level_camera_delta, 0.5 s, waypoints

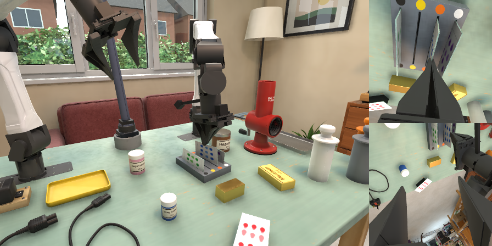R -151 17 522, 54 84 -3, 67 -40 62, 75. L 57 233 568, 10 99 -13, 81 -1 58, 0. Camera 1072, 0 29 96, 100 1 0

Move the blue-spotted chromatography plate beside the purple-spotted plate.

R500500500 L501495500499500500499
